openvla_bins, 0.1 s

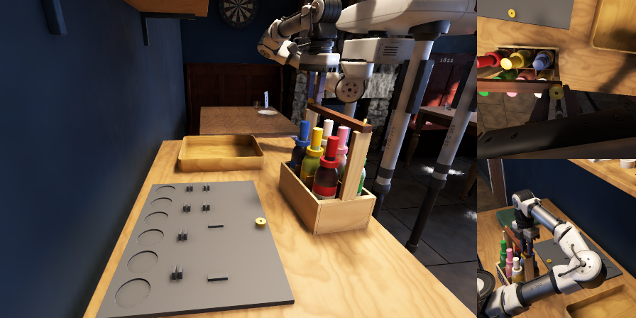R 227 -187 727, -1 92 40, -45 -36 81, 27. Base. Camera 427, 2 -92 -40

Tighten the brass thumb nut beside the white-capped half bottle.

128 128 128 128 140 133 0 128 128 128
